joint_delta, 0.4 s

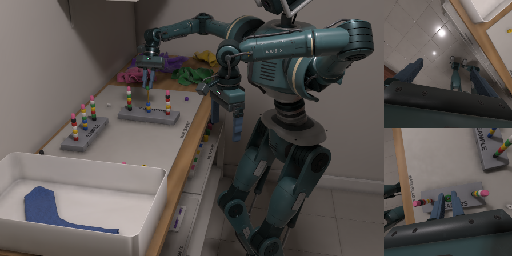R joints 48 87 -48 111 -76 65 -34, 427 -351 160, 30 40 -87, 81 -58 1, 16. L joints -29 131 33 103 124 -80 32, 428 311 277, 0 0 -100, 0 -100 0, 110. Torso joints 436. Base. Camera 942 1213 805, -37 -81 -46, -91 41 1

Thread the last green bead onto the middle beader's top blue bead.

R470496479495485455484490
